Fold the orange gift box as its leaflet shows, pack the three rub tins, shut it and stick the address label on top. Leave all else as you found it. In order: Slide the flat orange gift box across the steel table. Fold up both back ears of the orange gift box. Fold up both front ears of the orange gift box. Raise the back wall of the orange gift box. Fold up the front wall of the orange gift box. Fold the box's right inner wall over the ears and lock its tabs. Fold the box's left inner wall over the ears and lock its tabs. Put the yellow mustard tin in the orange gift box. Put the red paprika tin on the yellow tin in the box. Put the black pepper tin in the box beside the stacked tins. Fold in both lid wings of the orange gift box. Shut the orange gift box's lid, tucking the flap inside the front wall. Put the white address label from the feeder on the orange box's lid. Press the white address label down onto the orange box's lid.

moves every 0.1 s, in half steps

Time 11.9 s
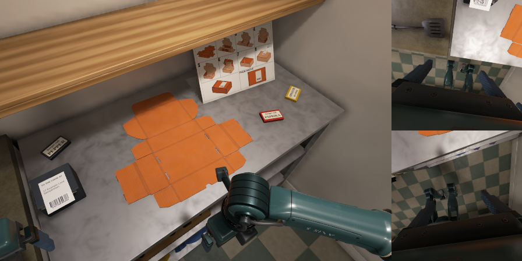C552 R526644285500600500586500552110e597594263 L423628268500600500586500551110e418589194

hold
B500499500
B500497501
B501494501
B502491502
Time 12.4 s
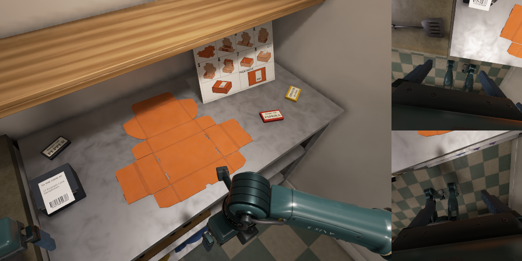C552 R526644286500600500586500552110e598594264 L423628268500600500586499552110e419589195

B502488503
B502485504
B502483504
B503480504
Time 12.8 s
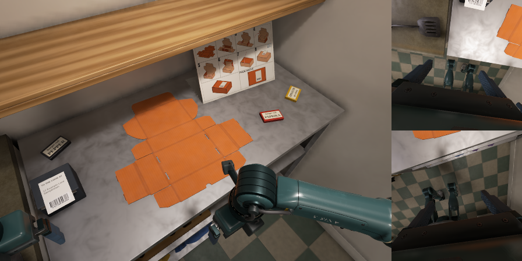C552 R530644290500600500585500553110e601594269 L427628271500600500585500552110e424589198

B503477505
B504475506
B504473506
B504471506
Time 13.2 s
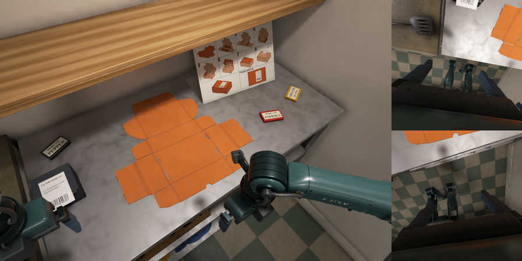C552 R536644297500600500584500554110e608594277 L434628276500600500584499554110e431589203

B504468507
B505467508
B505466508
B505464508
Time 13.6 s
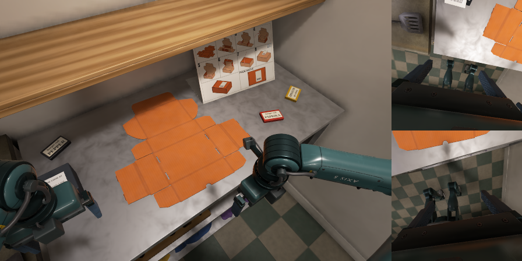C552 R545644307500600500583500556110e617594288 L443628284500600500583499556110e442589210

B505463508
B506461509
B506461509
B506460509
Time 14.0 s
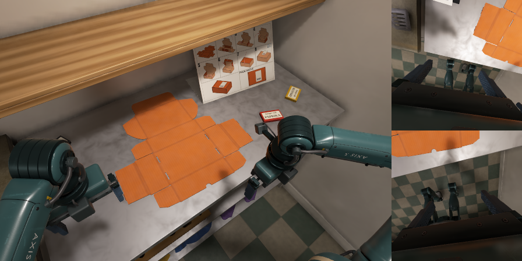C552 R554644318500600500581500558110e627594302 L453628293500600500582500558110e454589219

B506460509
B506460509
B506460509
B506461509
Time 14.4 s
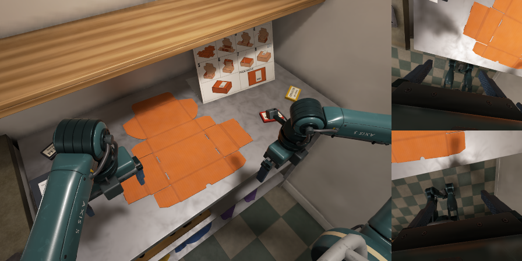C552 R564644331500600500580500560110e637594316 L463628302500600500580500560110e466589229

B506461509
B506461509
B505462509
B505463509
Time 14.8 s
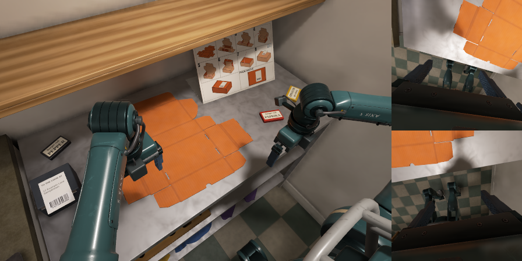C552 R573644343500600500578500562110e646594330 L473628312500600500578500562110e478589238

B505465508
B505467507
B505469507
B504470507
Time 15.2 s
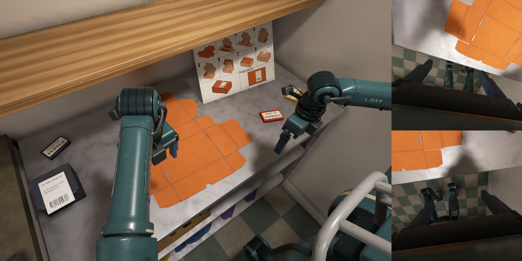C552 R580644352500600500577500564110e654594342 L480628319500600500577500564110e488589247

B504472506
B504475506
B503478505
B503480505
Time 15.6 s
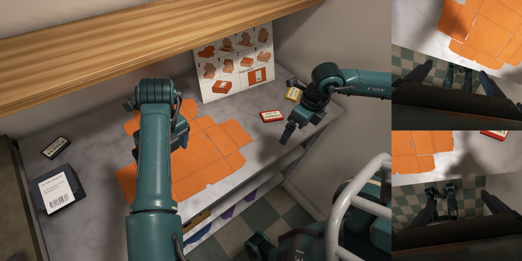C552 R586644362500600500576500565110e660594352 L487628327500600500576500565110e495589253

B502482504
B502484504
B502488503
B502491502
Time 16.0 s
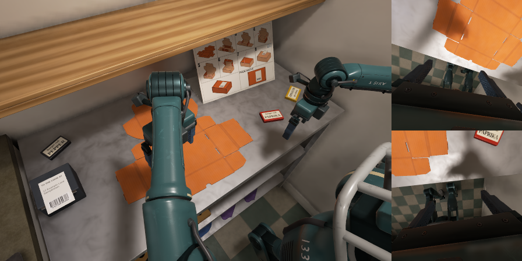C552 R589644367500600500575500566110e663594358 L491628331500600500575500566110e500589257

B501494501
B500496501
hold
hold
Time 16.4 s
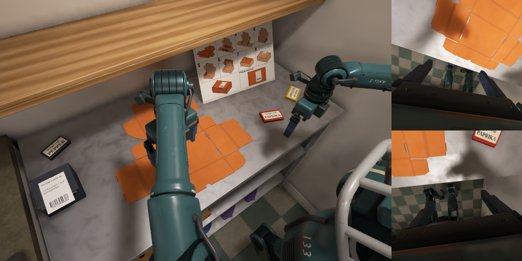C552 R590644368500600500575500567110e664594360 L492628332500600500575500566110e501589259

hold
hold
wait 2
L504502505501498498500
L509504511506496495500
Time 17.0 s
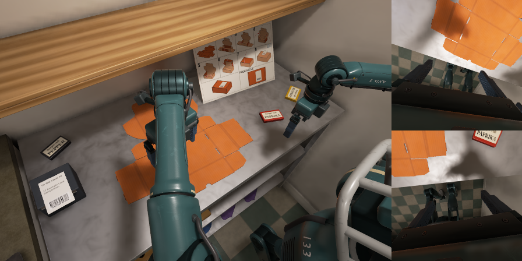C552 R590644368500600500575500567110e664594360 L492628332500600501575499567110e501589259

L516508519511492491500
L522510525514488487500
L529510535515484481500
L538508541520480475500
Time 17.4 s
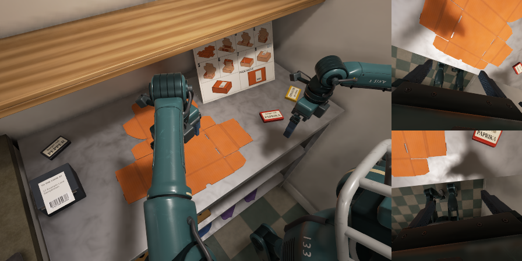C552 R590644368500600500575500567110e664594360 L496629336508599509569488571110e499590258

L546506546523474470500
L552500548523470463500
L557492554524466455500
L561482557524462448500
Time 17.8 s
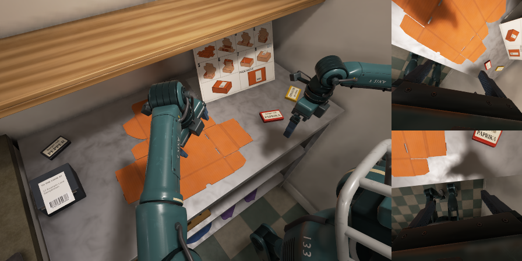C552 R590644368500600500575500567110e664594360 L508630348531590531544458580110e495594257

L562470555519458440500
L561456552516454431500e469528488
L555442550514450424500e467532484
L546428546509448414500e468534483
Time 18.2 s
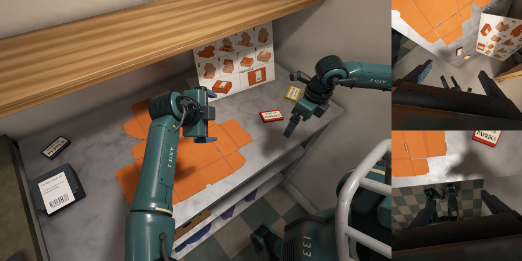C552 R590644368500600500575500567110e664594360 L521621359554564555490440579110e489599255

L533418540503450405500e468534483
L516410533497452398500e468536483
L496406527493454391500e469538478
L476408517489456383500e470540477
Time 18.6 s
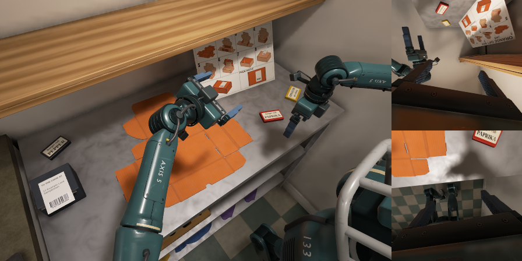C552 R590644368500600500575500567110e664594360 L525602366562520576428474565110e483606251

L456414511485460380500e471542475
L434422503484464375500e473542476
L419438495482468371500e475542473
L407458487482472371500
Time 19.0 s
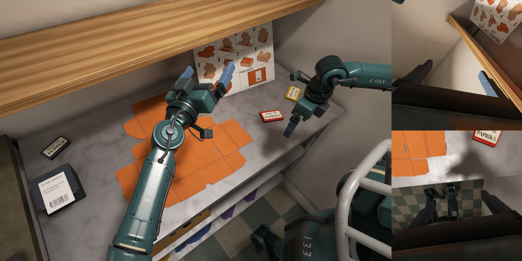C552 R590644368500600500575500567110e664594360 L512586367539483591427555541110e477614246

L399478481485474370500
L396500474487476372500e481544472
L394522468488476373500e484538470
L399540459490476374500
